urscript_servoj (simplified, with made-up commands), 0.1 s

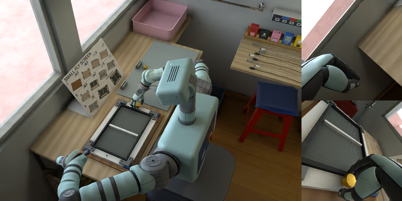R joints 16 69 -28 108 103 -59 -22, 401 -301 58, 0 -1 -100, 50 87 -1, 35, tips 13 15 105, 18 63 106, 3 63 105. L joints 81 71 -98 113 49 -57 105, 518 250 126, 9 0 -100, -100 1 -9, 0, tips 12 -35 104, 18 -42 105, 4 -41 105. Torso joints 287. Base. Camera -140 699 1384, 28 -60 -75, -91 -42 0
right: servoj([0.2776, 1.2103, -0.4947, 1.8819, 1.7895, -1.0211, -0.3919])
right: rq_move(143)
right: set_thumb([0.013, 0.015, 0.105])
right: set_index([0.018, 0.063, 0.106])
right: set_middle([0.003, 0.063, 0.105])
left: servoj([1.4115, 1.2450, -1.7096, 1.9747, 0.8502, -0.9893, 1.8255])
left: rq_move(255)
left: set_thumb([0.012, -0.035, 0.104])
left: set_index([0.018, -0.042, 0.105])
left: set_middle([0.004, -0.041, 0.105])
set_torso([0.287])
set_base([0.000, 0.000, 0.0000])

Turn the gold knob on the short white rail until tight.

right: servoj([0.4257, 1.1545, -0.5589, 1.7054, 2.1420, -1.3469, -0.8226])
left: set_thumb([0.013, -0.039, 0.103])
left: set_index([0.018, -0.039, 0.104])
left: set_middle([0.004, -0.040, 0.105])
set_base([0.000, 0.000, 0.0001])
